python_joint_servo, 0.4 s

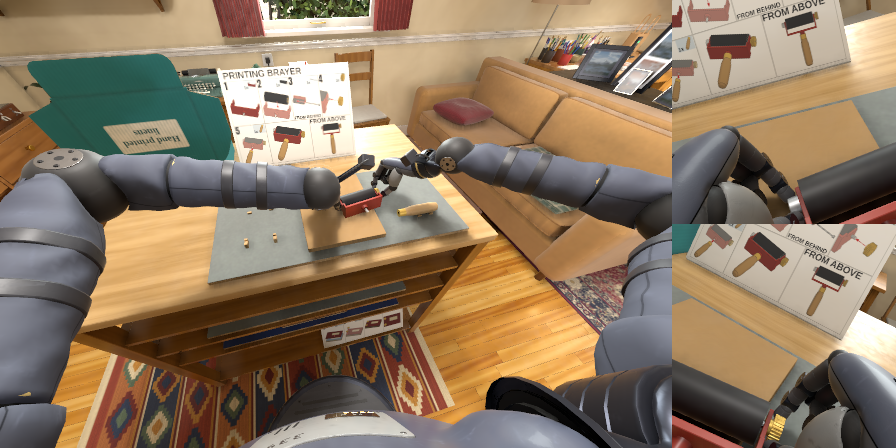R joints 89 60 -97 101 84 -35 34, 590 -201 51, 3 36 -93, 95 27 13, 8, tips 16 31 124, 17 63 125, 6 44 66, -10 40 59, -21 40 54. L joints 95 12 -102 101 46 -75 124, 554 -73 52, 18 -33 -93, -95 -30 -7, 2, tips 15 -34 124, 16 -58 125, 7 -44 69, -10 -40 61, -21 -39 55. Torso joints 614. Head -8 49. Camera 116 -12 465, 66 -9 -75, -14 -99 0
right.servo_j([1.561, 1.039, -1.698, 1.754, 1.458, -0.603, 0.585])
right.gripper.move(0.008)
right.move_thumb(0.016, 0.031, 0.124)
right.move_index(0.017, 0.063, 0.125)
right.move_middle(0.006, 0.044, 0.066)
right.move_ring(-0.010, 0.040, 0.059)
right.move_little(-0.021, 0.040, 0.054)
left.servo_j([1.658, 0.217, -1.787, 1.769, 0.800, -1.317, 2.163])
left.gripper.move(0.002)
left.move_thumb(0.015, -0.034, 0.124)
left.move_index(0.016, -0.058, 0.125)
left.move_middle(0.007, -0.044, 0.069)
left.move_ring(-0.010, -0.040, 0.061)
left.move_little(-0.021, -0.039, 0.055)
torso.move(0.614)
head.move(-0.144, 0.850)

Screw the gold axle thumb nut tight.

right.servo_j([1.651, 0.877, -1.721, 1.524, 1.750, -0.943, 0.465])
right.gripper.move(0.000)
right.move_thumb(0.019, 0.063, 0.110)
right.move_index(0.021, 0.032, 0.110)
right.move_middle(0.006, 0.045, 0.063)
right.move_ring(-0.011, 0.042, 0.057)
right.move_little(-0.021, 0.041, 0.052)
left.servo_j([1.670, 0.217, -1.788, 1.772, 0.812, -1.316, 2.163])
left.gripper.move(0.000)
left.move_thumb(0.019, -0.065, 0.109)
left.move_index(0.023, -0.027, 0.109)
left.move_middle(0.007, -0.044, 0.065)
left.move_ring(-0.010, -0.040, 0.058)
left.move_little(-0.021, -0.040, 0.052)
torso.move(0.610)
